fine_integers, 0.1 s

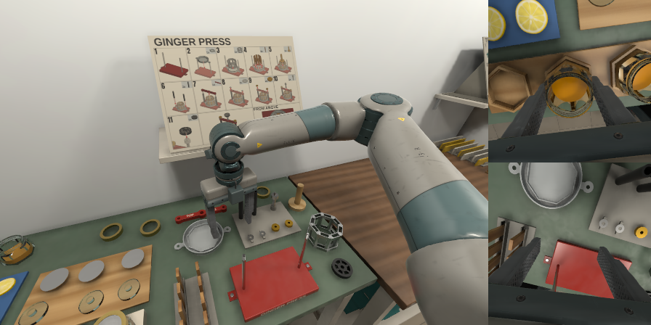R 502 -121 158, 0 0 -100, 15 -99 0, 93. L 379 467 59, 0 0 -100, 0 -100 0, 68. Base. Head -20 32. Camera 139 -28 605, 79 -28 -54, -34 -94 0
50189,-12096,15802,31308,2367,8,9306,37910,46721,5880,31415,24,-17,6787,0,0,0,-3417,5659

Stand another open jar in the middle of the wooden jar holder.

50173,-12122,15808,31324,2367,4,9306,37925,46736,5155,31416,31,-25,6000,2,-4,1,-3417,5659
